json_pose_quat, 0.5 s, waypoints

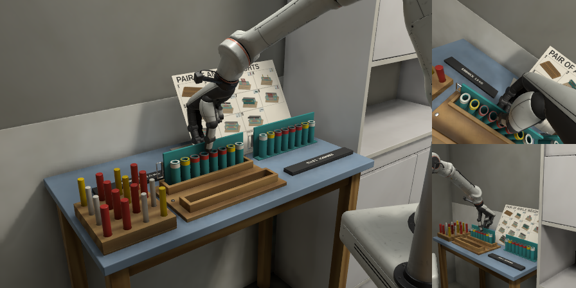R 530 437 910, -14 1 -99, 89 44 -12, 2, tips 19 52 176, 33 75 178, 9 74 177, -14 61 79, -31 60 72. Base. Camera -549 593 1357, 91 -16 -38, -18 -98 -1
{"arm": {"position": [0.530, 0.437, 0.910], "rotation": [0.060, -0.528, -0.847, 0.031], "gripper": 0.002, "thumb": [0.019, 0.052, 0.176], "index": [0.033, 0.075, 0.178], "middle": [0.009, 0.074, 0.177], "ring": [-0.014, 0.061, 0.079], "little": [-0.031, 0.060, 0.072]}, "base": [0.000, 0.000, 0.000]}

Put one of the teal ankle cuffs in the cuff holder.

{"arm": {"position": [0.529, 0.437, 0.918], "rotation": [0.061, -0.528, -0.847, 0.031], "gripper": 0.005, "thumb": [0.019, 0.050, 0.176], "index": [0.033, 0.077, 0.178], "middle": [0.009, 0.076, 0.177], "ring": [-0.014, 0.062, 0.079]}}
